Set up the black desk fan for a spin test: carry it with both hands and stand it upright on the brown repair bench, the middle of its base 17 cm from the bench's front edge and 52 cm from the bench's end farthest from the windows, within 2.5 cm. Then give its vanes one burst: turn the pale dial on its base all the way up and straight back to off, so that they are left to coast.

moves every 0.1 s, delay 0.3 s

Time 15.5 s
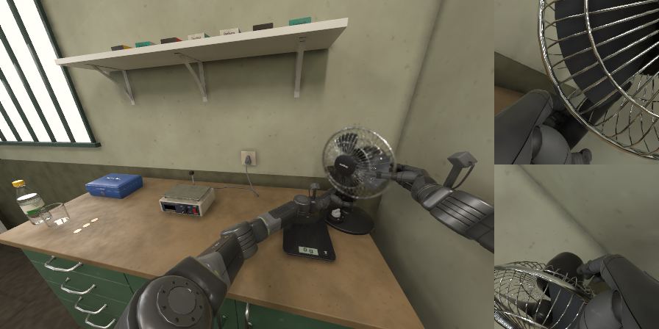C522 R605557370459511591591500541096t515488623i521605624m504606625r487607622l472604602e584553240 L605602395591515462460517410029t515475624i521430625m504432625r488431621l473427609e488600345

Rt500512500i500489500m500488500r500488500l501494503 Li500499500m500505500r500499500l500499500
Rt500501500i500501500m500497500r500493500l501492503 Lt500496500m500505500r500499500
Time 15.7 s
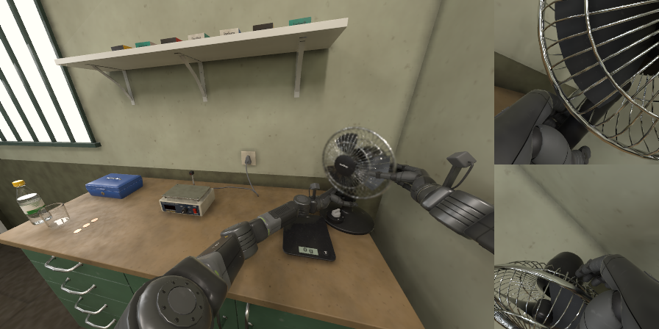C522 R605557370459511591591500541087t515496624i521597626m504598625r488598622l472599605e584553240 L605602395591515462460517410022t515471624i521432626m504436625r487434622l473430609e488600345

Rt500515501i500495501r500499500l500495502 Lt500496500m500501500
Rt501530499i500488501m500496500r500498500 Lt500496500m500499500
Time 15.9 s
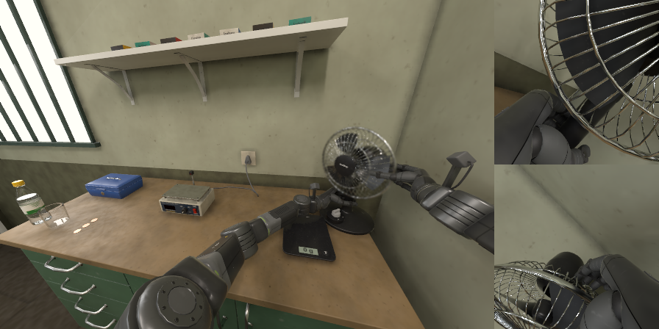C522 R605557370459511591591500541076t515501624i521592625m504592625r488592622l472596607e584553240 L605602395591515462460517410018t515469624i521434626m504439625r487435621l473430610e488600345

Rt502541495i499481499m500492499r500496500 Lt500496500m500499499
R499499497t502539495m500490499 Lt500496500
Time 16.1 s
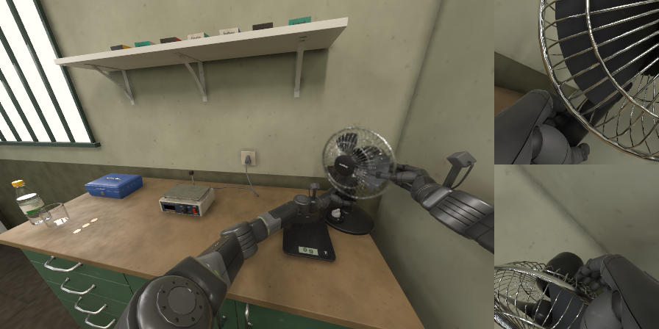C522 R605557370459511591591500541077t515499624i521592626m504591625r487590622l473590609e584553240 L605602394591515462460517410015t515467624i521432626m504441626r487434622l473429609e488600345

Ri499480499m500489499l500499500 Lt500500499i500502499m500502499
Lt501488495i499509497m500506498r500502499l500501500
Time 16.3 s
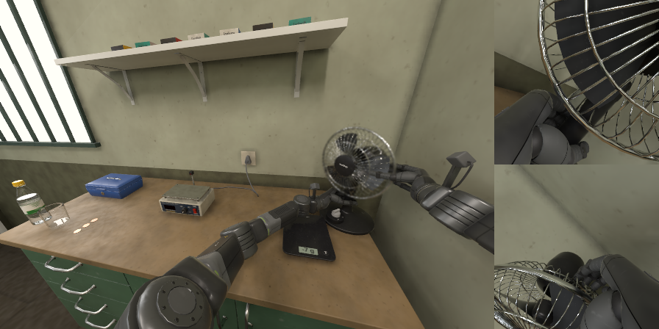C522 R605557370459511591591500541074t515502625i521592626m504592625r487592621l472590609e584553240 L605602394591515462460517410014t515465624i521432626m504439626r487434622l473429609e488600345

Lt503475489i499515496m500509497r500504499
Rr501494500 Lt504468484i499517494m501511495r500505499l500502500
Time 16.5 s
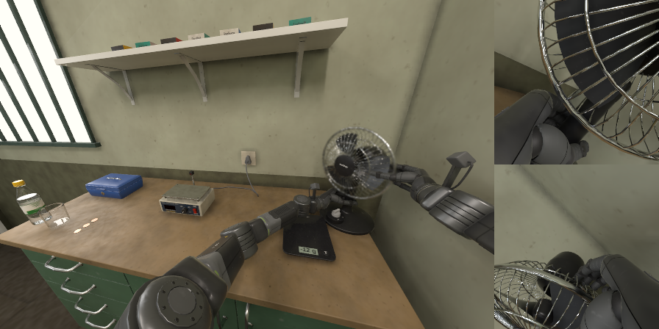C522 R605557370459511590591500541074t515503625i521592625m504592625r487592621l472590609e584553240 L605602394591515462460517410014t515464625i521432626m504439625r487434622l473429609e488600345

Lt503471486i500515496m501509496l500502500
Lt503473486r501504499l500503500
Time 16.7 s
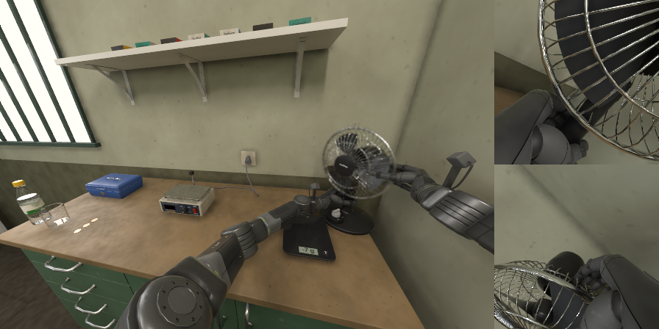C522 R605557370459511590591500541074t515503625i521591625m504592625r487592621l472589609e584553240 L605602394591515462460517410009t516462623i521435624m504441625r487434621l473429609e488600345

Lt502475487i500514496r501504499
Li499515495
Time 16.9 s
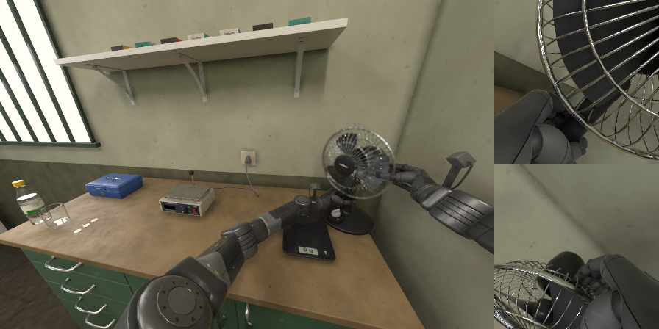C522 R605557370459511590591500542074t515503625i521591625m504592625r487592621l472589609e584553240 L606602394591515462460517410004t516458622i520437624m504443624r487436621l472429609e489600345

Lr500504499l500503500
L497497500
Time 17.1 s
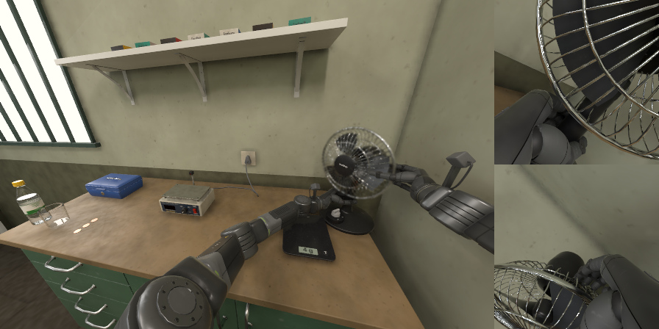C522 R605557370459511590591500542074t515503625i521591625m504592625r487592621l472589609e584553240 L606602394591515462460517410003t516458622i521436624m504443624r488437621l472430609e489600345

R500495497 L497494500
R500491496 L498490500
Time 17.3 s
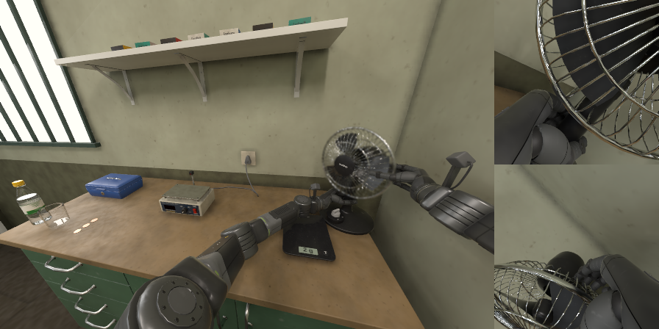C522 R605557370459511590591500542074t515503625i521591625m504592625r487592621l472589609e584553240 L606602394591515462460517410003t516458622i521437624m505444624r488437621l472430609e489600345

R500487496 L498485500t502475488i500514496m500506497r500504499l501504499
R500482496 L497480500
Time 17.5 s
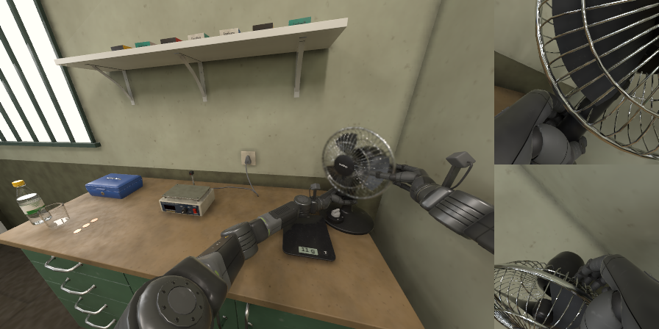C522 R605557370459511590591500542074t515503625i521591625m504592625r487592621l472589609e584553240 L606602394591515462460517410003t516458622i520437624m505444624r488438621l472430609e489600345

R500479494 L497476499
R500479492 L496476499m500503499r501503499
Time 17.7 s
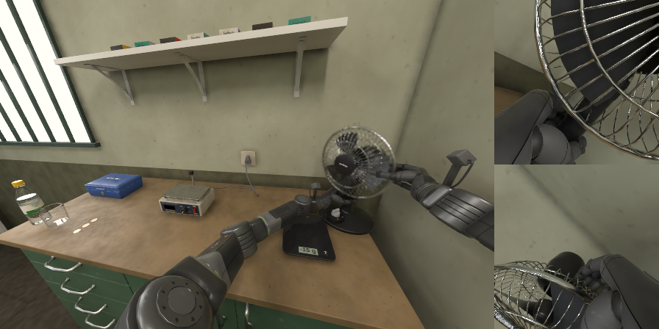C522 R605557370459512590591501541074t514503625i520591625m503592625r487592621l472589609e584551239 L606602394591515462460517410001t516458622i520438623m505445624r488439621l472430609e488599345

R501482492 L497479499
R501485493 L497482501
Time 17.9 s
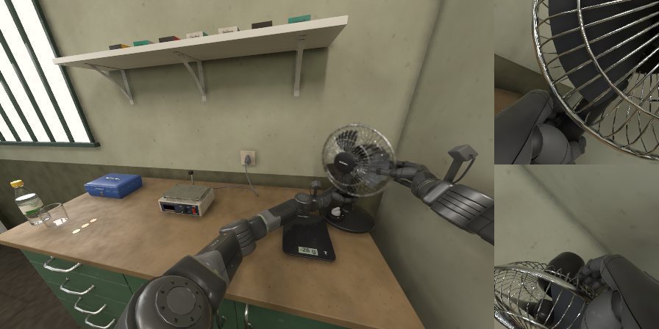C522 R604554370458512590591501542074t514503625i520591625m503592625r487592621l472589609e582549239 L605599393591515462460516410001t515458622i520438623m504445623r487439621l472431609e487598345

R501489494 L498487500
hold
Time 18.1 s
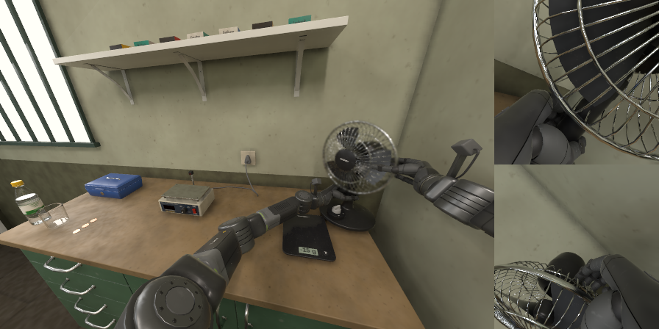C522 R605551370458512590591501542074t514503625i520591625m503592625r487592621l472589609e582545240 L605597393591515462460516410001t515458622i520438623m504446623r488440621l472431609e486596346

hold
hold
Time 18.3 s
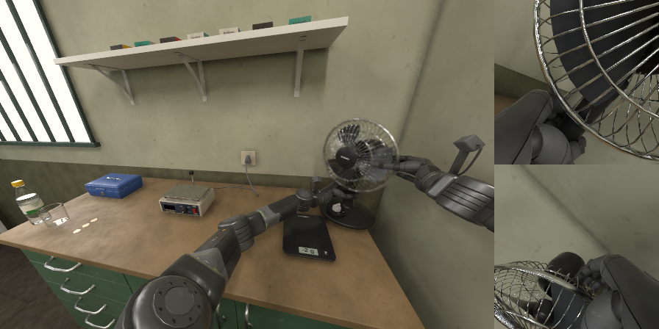C522 R605550370458512590591501542073t514503625i520591625m503592625r487592621l472589609e581543240 L606595393591515462460516410001t515458622i520438623m504446624r488440621l472431609e486595347

R496491493502500498500 L495487499501499500500
R491488491502499497500 L491484498501498500500
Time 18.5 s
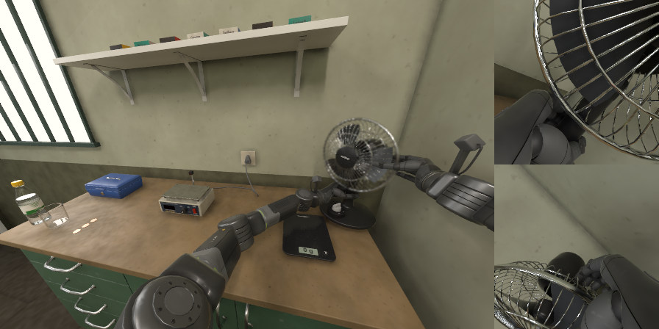C522 R605550370458512590591501542073t514503625i520591625m503592625r487592621l472589609e580542240 L606595393591515462460516410001t515458622i520438623m504446624r488440621l472431609e486594347

R485487490502498498500 L482483497501496500500
R479488488501497498500 L474485495501494499500
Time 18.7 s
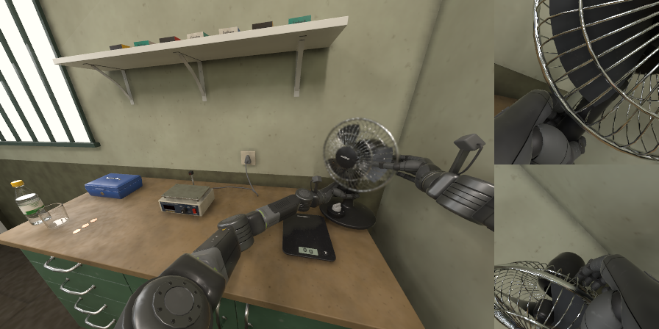C522 R605549370458512590591501542073t514503625i519592625m503592625r487592621l472589609e580542240 L605595393591515462460516410001t515457622i520438623m504446624r488440621l472431609e486594347

R472489488501495499500e513510490 L465486493501493499500t503477489i500511497m500502499r500503499l502503500
R467489487501494499500e512510492 L459486492501491500500
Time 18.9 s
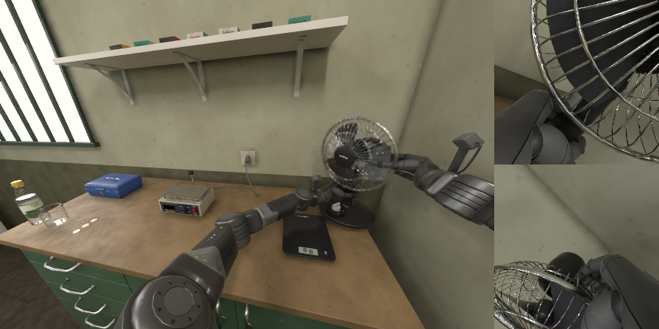C522 R602548369458512590590499543073t514503625i519592625m503592625r487592621l472589609e582543239 L604593392592516463461516409000t515457622i520439623m504446624r488440621l472431609e483593348

R463490486502493499500e510506490 L453488491501490500500
R460488485502492499500e508504492 L449487490501489499500
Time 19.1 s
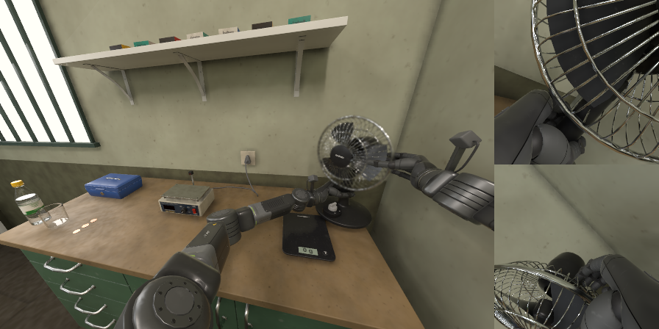C522 R597547368455512589589499545073t514503625i519592625m503592625r487592621l472589609e585544236 L598592391593515468465516408000t515457622i520439623m504446623r488440621l472431609e476591350

R459492485501492500500e506505494 L447491488501489500500
R459492486501492500500e503501498 L448492488501489500500
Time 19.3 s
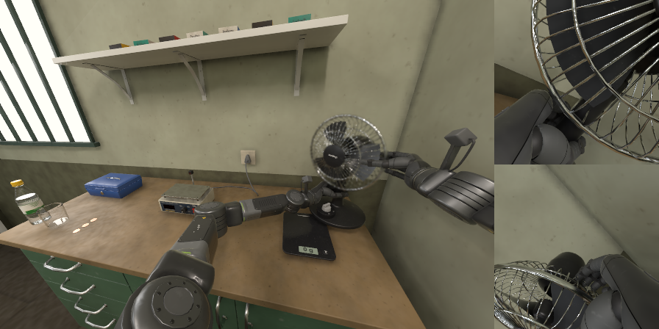C522 R590546366451512586587499549073t514503625i519592625m503592625r487592621l472589609e588546234 L590591390595516474471516406000t515457622i520438624m504446623r488440621l473431609e467585352

R459493487502492499500i502479500m502489499r500494500 L449492489501488500500
R459494487502491499500 L449494489501488500500
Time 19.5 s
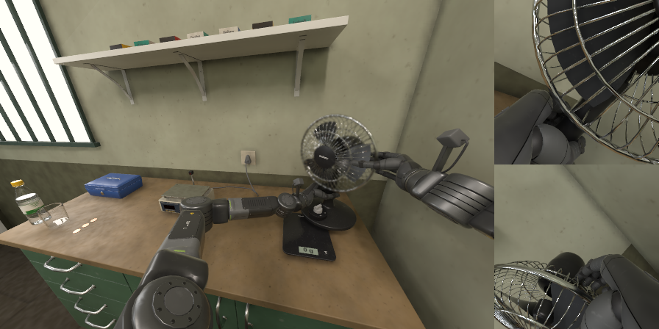C522 R582545364446512583584499555073t514503625i519592625m503592625r487592621l472589609e590547232 L580590388597515481479516404000t515457621i520438624m504446623r488440621l473431609e457580352

R460494487501492499500 L448494489501489500500
R460494488501492499500 L448494489501489500500
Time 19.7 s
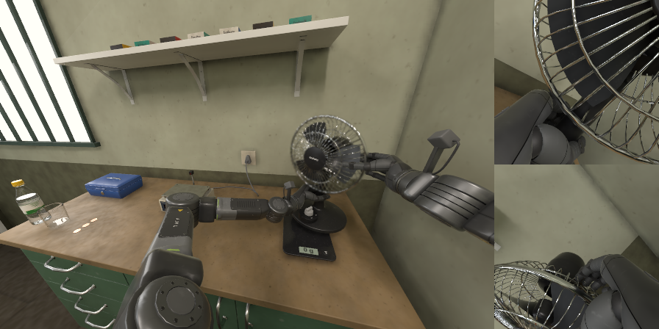C522 R573545362441512580580499559073t514503625i519592625m503592625r487592621l472589609e591548231 L570590386598515489486516402000t515457621i520438624m504446623r488440621l473431609e447575351

R460494488501492500500 L448494489501488500500
R459494488502492500500 L449494489501488500500t503479490m500501500r500504498
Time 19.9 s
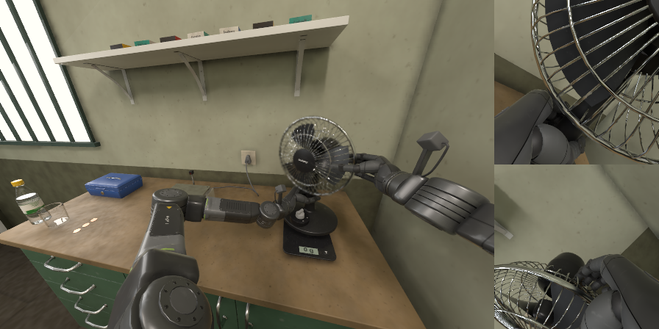C522 R564545360436512576576499565074t514503625i520591626m503592625r487592621l472589609e592549231 L560590384599516497494516401000t515457621i520438624m504446623r488440621l473431609e439570349

R460495489502492499500 L449495488501490500500
R460495489502492499500 L449496488501492500500
